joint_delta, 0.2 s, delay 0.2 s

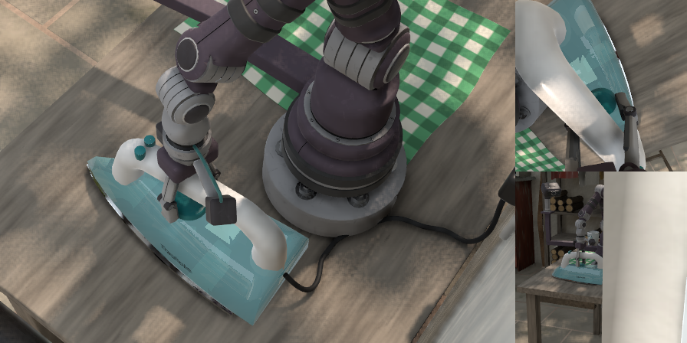R joints 0 16 -31 134 -10 32 79, 168 -85 93, 0 0 -100, 97 -24 0, 39. Camera 470 178 846, -43 -26 -87, -60 80 6

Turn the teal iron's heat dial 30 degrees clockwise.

R500499500501500499500524
